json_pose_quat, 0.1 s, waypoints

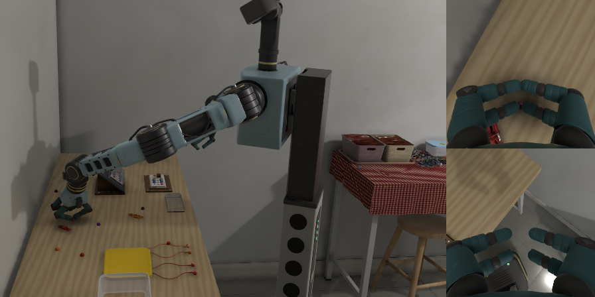R 412 -391 83, 38 -17 -91, -42 -91 0, 21, tips 19 -19 109, 19 18 109, -19 18 109, -19 -18 109. L 608 298 8, 35 -27 -90, -61 -79 0, 0, tips 19 7 109, 19 -7 108, -19 -10 108, -19 10 108. Base. Camera -306 1766 765, 26 -92 -29, -96 -28 6
{"right": {"position": [0.412, -0.391, 0.083], "rotation": [0.045, 0.954, -0.210, 0.211], "gripper": 0.021, "thumb": [0.019, -0.019, 0.109], "index": [0.019, 0.018, 0.109], "middle": [-0.019, 0.018, 0.109], "ring": [-0.019, -0.018, 0.109]}, "left": {"position": [0.608, 0.298, 0.008], "rotation": [0.074, 0.922, -0.313, 0.216], "gripper": 0.000, "thumb": [0.019, 0.007, 0.109], "index": [0.019, -0.007, 0.108], "middle": [-0.019, -0.010, 0.108], "ring": [-0.019, 0.010, 0.108]}, "base": [0.000, 0.000, 0.000]}

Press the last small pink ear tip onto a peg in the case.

{"right": {"position": [0.411, -0.391, 0.083], "rotation": [0.044, 0.955, -0.205, 0.209], "index": [0.019, 0.019, 0.109], "ring": [-0.019, -0.019, 0.109]}, "left": {"position": [0.607, 0.298, 0.013], "rotation": [0.073, 0.922, -0.313, 0.216], "thumb": [0.019, 0.006, 0.108], "index": [0.019, -0.005, 0.108], "middle": [-0.019, -0.008, 0.108], "ring": [-0.019, 0.008, 0.108]}, "base": [-0.001, 0.000, 0.000]}
